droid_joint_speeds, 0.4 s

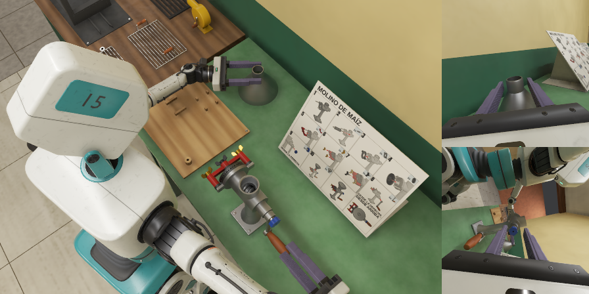R joints 10 107 -76 81 17 108 141, 218 -437 1015, 24 97 -1, 35 -8 93, 46. L joints 48 5 -20 30 -59 50 -109, 728 30 902, 58 -81 0, -81 -58 0, 66. Torso joints 362. Base. Camera -42 -536 2096, 33 36 -88, 62 -78 -9

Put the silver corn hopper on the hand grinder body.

[0.00, 0.00, 0.00, 0.00, 0.00, 0.00, 0.00, 0.64, 0.00, 0.00, 0.00, -0.01, 0.00, 0.00, -0.01, 0.80, 0.000, 0.000, 0.000, 0.000]
